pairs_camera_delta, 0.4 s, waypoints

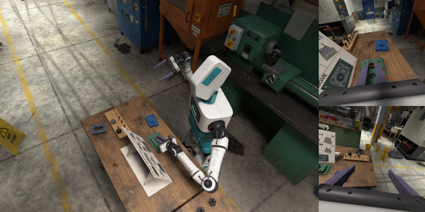R -8 -262 1697, -85 49 19, -34 -79 50, 128. L -16 248 1627, -53 -21 82, 81 -41 42, 19. Base. Camera 2310, 4 -66 -75

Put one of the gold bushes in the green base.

R: position x=+0 y=+0 z=+0 | L: grip=+15
